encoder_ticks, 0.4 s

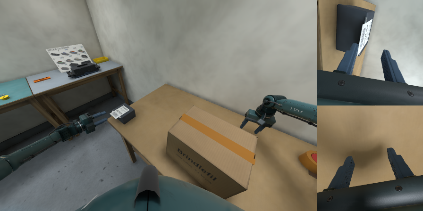R joints 76 67 -100 60 -83 67 -152, 456 -568 83, 0 -1 -100, 58 81 0, 62. L joints 39 53 -63 63 -3 38 -30, 596 304 107, 70 -69 -19, 13 -14 98, 44. Torso joints 484. Base. Head -4 41. Camera 113 -6 600, 75 -5 -66, -7 -100 0
2917,2815,908,2733,1101,2814,315,62,2494,2647,1330,2764,2019,2479,1710,44,484,0,0,2048,2002,2515

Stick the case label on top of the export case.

2917,2815,908,2732,1101,2814,315,62,2488,2516,1372,2593,2037,2575,1633,30,484,0,0,2048,2002,2515
